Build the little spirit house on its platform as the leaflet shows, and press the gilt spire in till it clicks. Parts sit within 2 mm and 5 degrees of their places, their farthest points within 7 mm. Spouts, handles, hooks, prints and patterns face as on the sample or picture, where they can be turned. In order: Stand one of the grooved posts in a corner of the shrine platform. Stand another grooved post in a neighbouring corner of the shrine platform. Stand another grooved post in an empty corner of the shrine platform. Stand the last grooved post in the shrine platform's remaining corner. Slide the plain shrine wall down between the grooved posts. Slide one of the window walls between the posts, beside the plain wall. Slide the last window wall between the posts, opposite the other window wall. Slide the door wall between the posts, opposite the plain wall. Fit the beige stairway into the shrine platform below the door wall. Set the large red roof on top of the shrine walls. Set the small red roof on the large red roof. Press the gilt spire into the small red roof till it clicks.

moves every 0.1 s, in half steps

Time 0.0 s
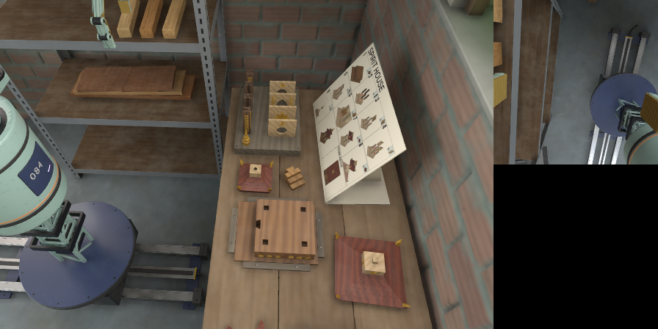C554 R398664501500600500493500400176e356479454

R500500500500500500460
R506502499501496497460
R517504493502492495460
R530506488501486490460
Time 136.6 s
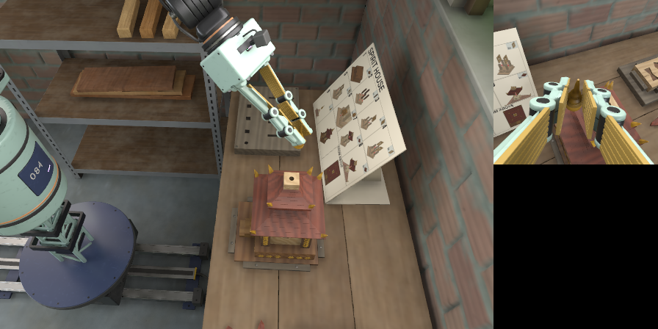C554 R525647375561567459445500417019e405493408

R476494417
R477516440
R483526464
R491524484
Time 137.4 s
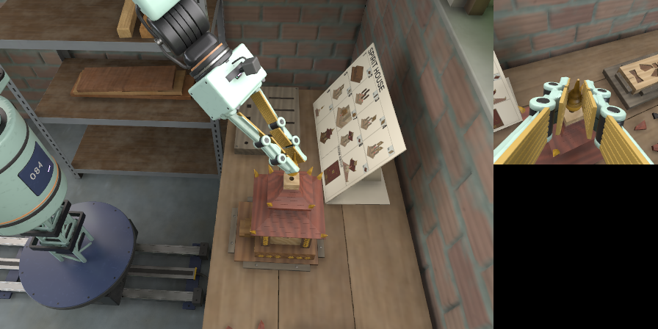C554 R521650361562567458444500417019e405494400

R500500500
R500502500
R502512499
R502522499
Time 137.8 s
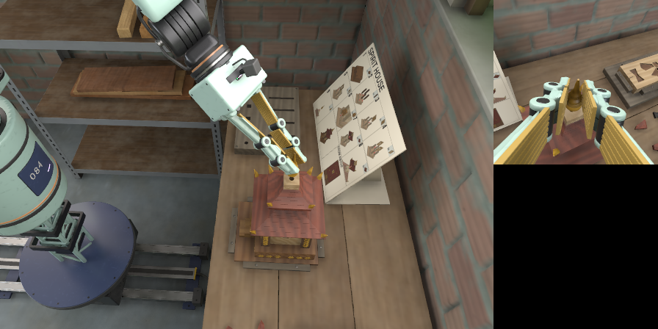C554 R521652361562567458444500417019e406494400

R502522499501500497500
R500516500
R498512501
R500512500
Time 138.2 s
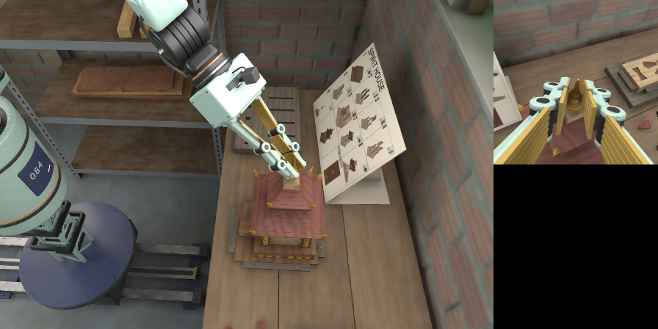C554 R521655361563566459444501417019e409497400

R500512500
R500512500
hold
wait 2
R500510500
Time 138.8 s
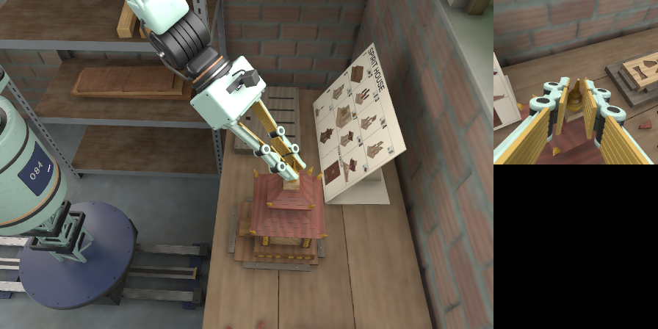C554 R521657361563566459444501417019e411498400

R500516500
R500520500
R500524500
hold
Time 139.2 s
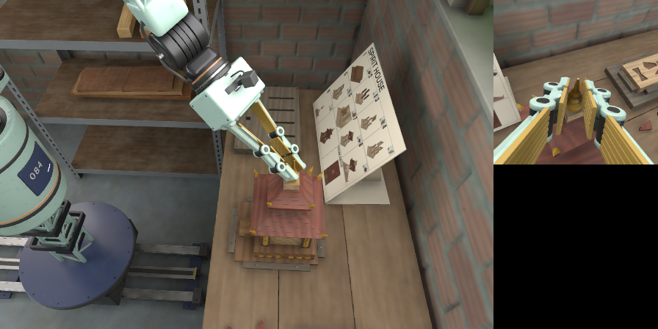C554 R521657361564565458444501417019e412498400

hold
R500512500
R500504500503500505520
R500502500502500504500
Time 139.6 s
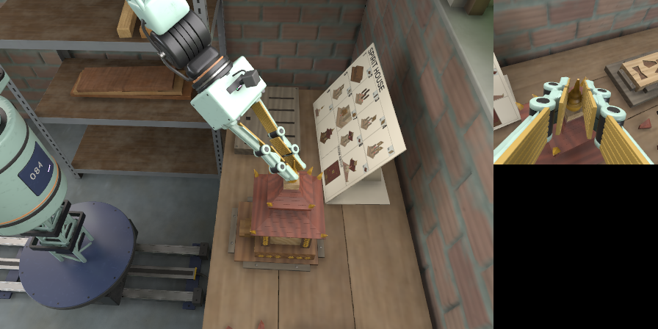C554 R521657361562566458444500417019e411498400

hold
hold
hold
hold
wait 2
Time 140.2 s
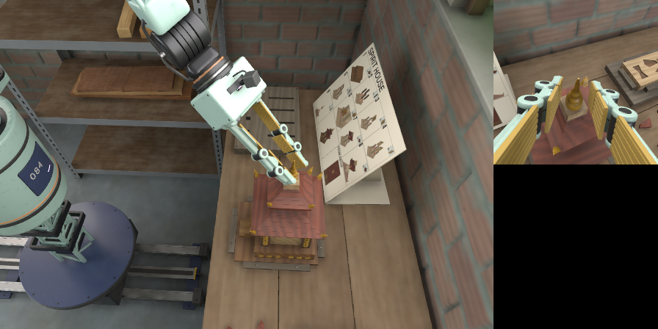C554 R521657361562566459444500417040e411498400

R491486505
R480470513
R467452520
R461446525
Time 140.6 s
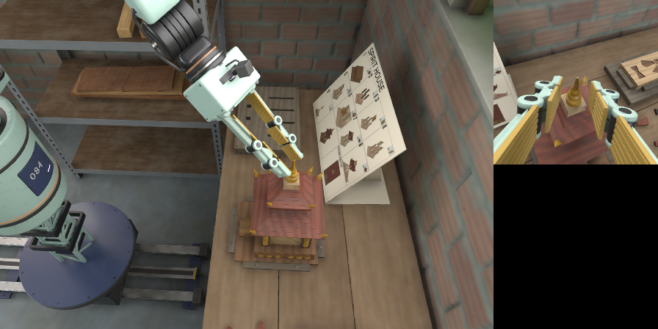C554 R517651363563566459444501417039e404493401

R456436528
R454432532
R454434532
R458442527
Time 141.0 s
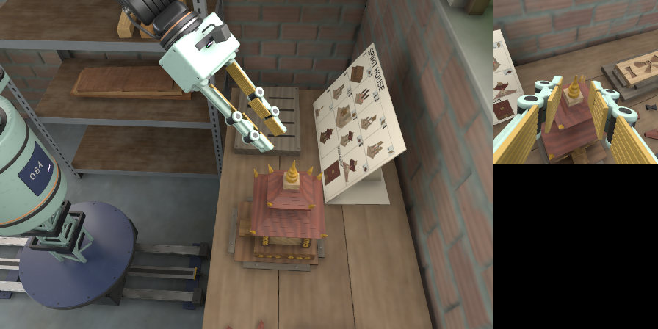C554 R507637370563566459445501417040e388484405

R468454522
R481470515
R492488506
hold
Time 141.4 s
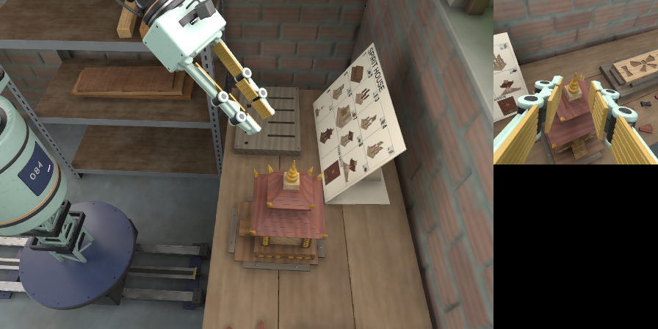C554 R502630373563566459444501417040e379479407

R500500500
hold
hold
hold
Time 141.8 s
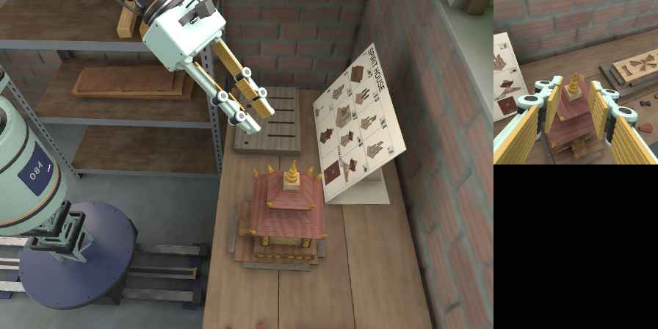C554 R502630373562566459444501417040e378479407

hold
hold
hold
hold
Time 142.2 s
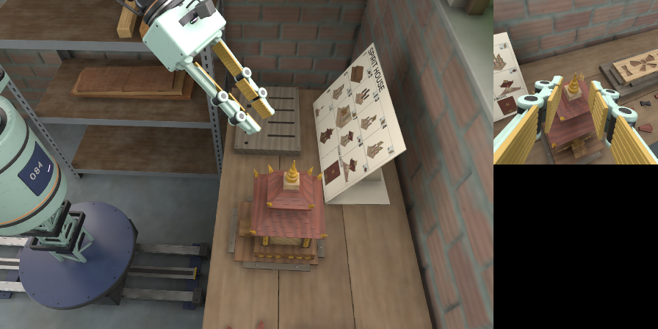C554 R502630373562566459444500417040e378479407

hold
hold
hold
hold
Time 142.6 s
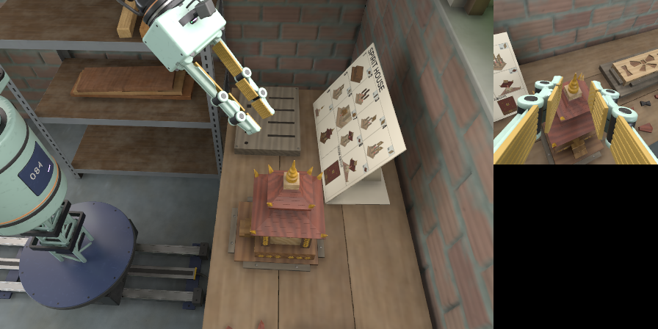C554 R502630373562566459444500417040e378479407

done
